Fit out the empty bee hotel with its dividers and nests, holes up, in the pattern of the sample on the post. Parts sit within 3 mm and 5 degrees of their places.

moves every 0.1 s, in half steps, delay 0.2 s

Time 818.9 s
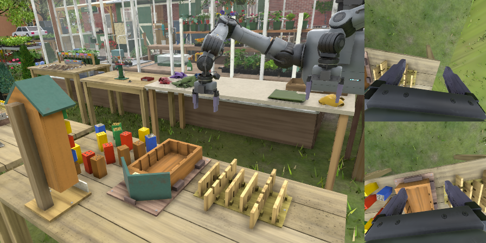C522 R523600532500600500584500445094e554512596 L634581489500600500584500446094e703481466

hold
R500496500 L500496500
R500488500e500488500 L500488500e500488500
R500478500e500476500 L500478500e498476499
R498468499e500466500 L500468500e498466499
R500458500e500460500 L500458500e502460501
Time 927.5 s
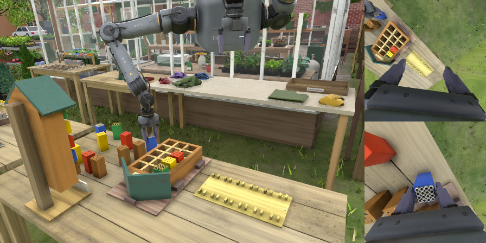C522 R451644550500600500585500552046e413514574 L551534519500600500600500505094e620434539

R500500500500500500490
R500488500500500500490
R500466500
R500442497
R503420498500496500500
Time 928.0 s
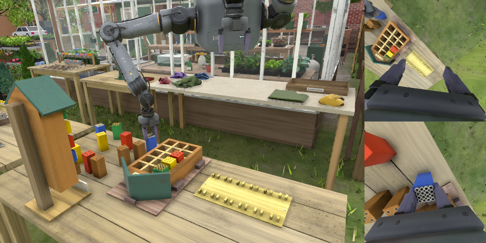C522 R451643550500600500585500552043e413513575 L551534519500600500600500505094e620434539

R514414486500490500500
R531424465500486500500
R549440446501484502500
R559454436501482502500
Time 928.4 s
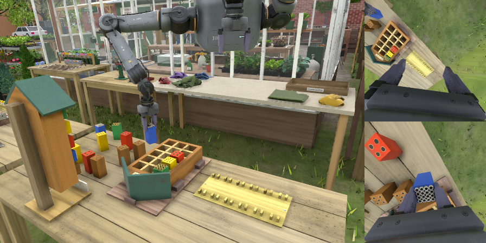C522 R453627548500600500583500555043e411503581 L551534519500600500600500505094e620434538

R563466432500480500500
R567476429500482500500e521546417
R567484427500482500500
R566488425500482500500
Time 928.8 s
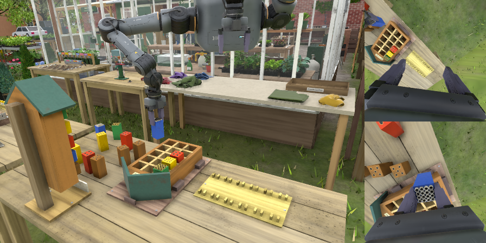C522 R465616535500600500575500566043e413509572 L551534519500600500600500505094e620434539

R567496429502482499500
R568500428500482500500
R567506429500482500500e553522412
R563514432500482500500e555508415
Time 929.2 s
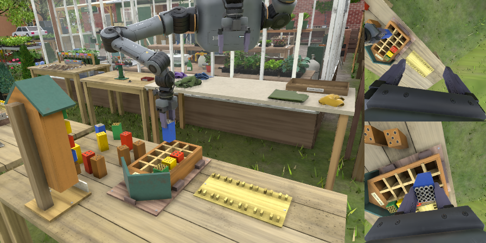C522 R480614519500600500565500576043e420519552 L551534519500600500600500505094e620434539

R549520446498486501500e548498432
R528528470e530500461
R510526487
R502514496
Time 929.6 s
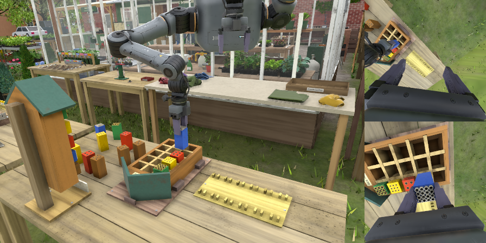C522 R493616504500600500555500584043e432522534 L551534519500600500600500505094e620434539

hold
hold
R501508502500500497500
R501516502
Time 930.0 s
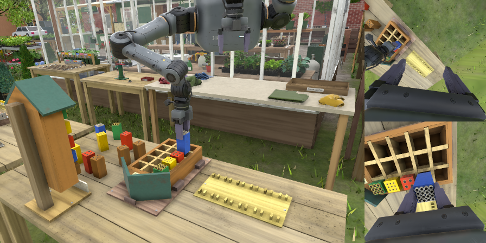C522 R494620502499600500555500584043e434523532 L551534519500600500600500504094e620434539

R500520500499500498500
R499520498
R498520501
R500520500
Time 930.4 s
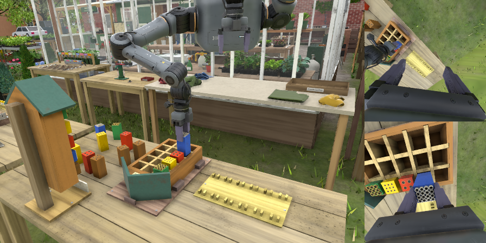C522 R495623502501600500555500584043e434524532 L551534519500600500600500504094e620434538

R500522500
R500524500
R501524502
R500524500
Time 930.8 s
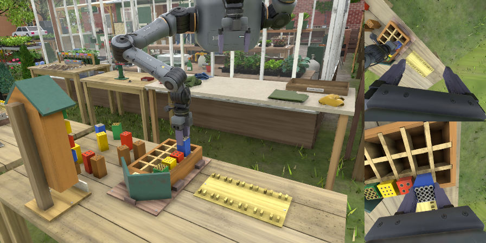C522 R494628502501600500555500584043e435526533 L551534519500600500600500505094e620434538

R500524500
R500524500
R500524500
R500524500
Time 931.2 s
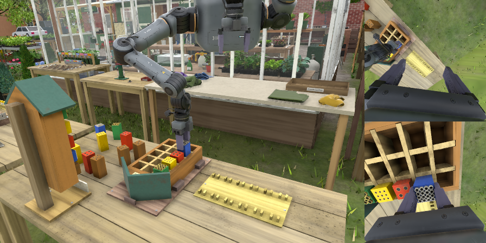C522 R495633502501600500554500584043e436529533 L551534519500600500600500505094e620434538

R500522500
R500516500
R500510500
hold
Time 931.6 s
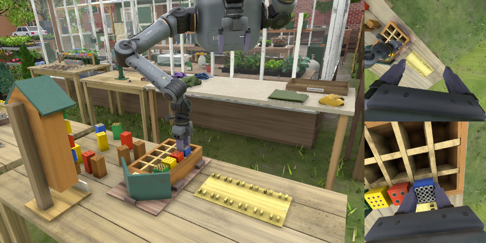C522 R495639502501600500555500584043e437532532 L551534519500600500600500505094e620434538

hold
R500500500
hold
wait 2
R500500500500500500510
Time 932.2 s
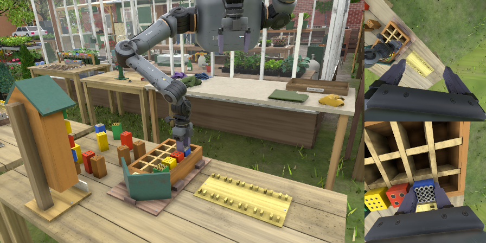C522 R495640502501600500555500584043e438532532 L551534519500600500600500505094e620434538

R500500500500500500504
hold
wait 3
R500486500
R500450500
